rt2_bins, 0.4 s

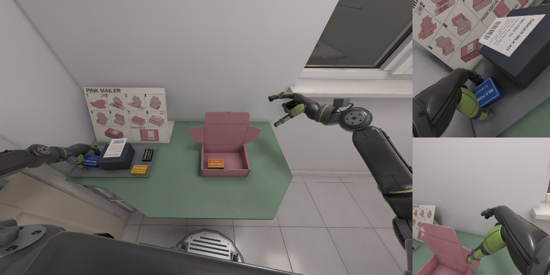R 571 -189 1069, 10 79 -61, 93 14 34, 96, tips 15 -12 123, 24 106 124, 6 106 125, -10 40 66, -21 39 60. L 382 642 807, 0 9 -100, -100 1 0, 71, tips 15 -4 125, 24 -90 125, 7 -90 125, -10 -40 66, -21 -39 59. Base. Head 9 49. Camera 100 13 1406, 65 10 -75, 15 -99 0

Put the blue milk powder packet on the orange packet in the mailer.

0 128 128 128 128 128 128 0 128 128 128 128 128 128 128 128 128 128 128 128 128 128 128 128 128 128 128 128 128 91 128 125 128 128 133 128 128 132 128 128 128 128 128 128 128 128 128 128 128 128
